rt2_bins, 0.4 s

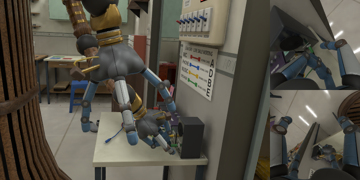R 399 -459 1048, 25 0 -97, 1 100 0, 195, tips 0 -110 179, 109 0 179, 0 109 179, -109 0 179. L 587 -223 822, 67 -1 -74, -1 -100 0, 51, tips 0 38 176, -27 0 109, 0 -33 179, 15 -1 139. Base. Camera 356 -945 1248, 11 96 -26, 99 -10 4

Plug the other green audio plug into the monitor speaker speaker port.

0 128 128 128 128 128 128 0 128 128 128 128 128 128 128 128 128 128 128 128 128 128 128 128 128 128 221 128 120 132 128 128 128 128 142 122 128 128 128 128 128 128
